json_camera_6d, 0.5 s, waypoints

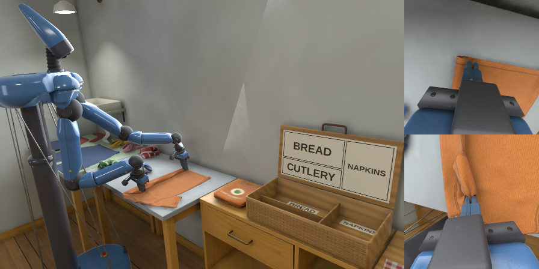R -341 306 1630, -1 73 68, 83 39 -41, 3. L -113 222 1920, 24 88 41, 70 14 -70, 3. Base. Camera 1547, -7 -96 -27
{"right": {"position": [-0.341, 0.306, 1.630], "rotation": [0.562, -0.559, 0.610, 0.827, 0.386, -0.408], "gripper": 0.003}, "left": {"position": [-0.113, 0.222, 1.920], "rotation": [0.675, -0.454, 0.582, 0.699, 0.142, -0.701], "gripper": 0.003}, "base": [0.000, 0.000, 0.000]}

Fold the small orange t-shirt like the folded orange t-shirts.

{"right": {"position": [-0.330, 0.313, 1.622], "rotation": [0.653, -0.594, 0.471, 0.750, 0.597, -0.286], "gripper": 0.002}, "left": {"position": [-0.112, 0.223, 1.919], "rotation": [0.669, -0.476, 0.571, 0.699, 0.141, -0.701], "gripper": 0.000}, "base": [0.000, 0.000, 0.000]}
